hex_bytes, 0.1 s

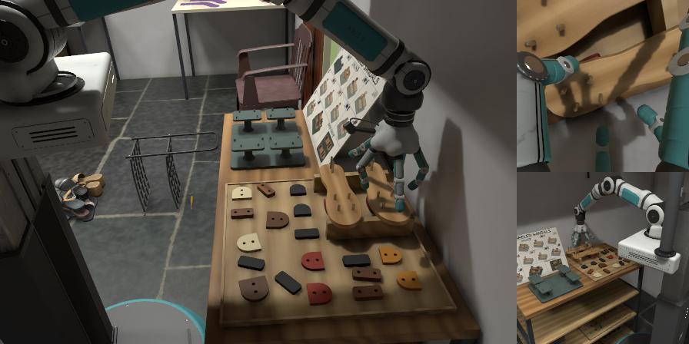R 273 529 728, 0 100 0, 97 0 24, 90, tips 0 -53 147, 110 -35 132, 31 42 147, -31 42 147, -110 -35 132. Base. Camera 1442, -2 56 83, 100 4 0

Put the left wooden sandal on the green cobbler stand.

80C7FE84C8008008006D1800800800800800800800800800800800800800800800800800800
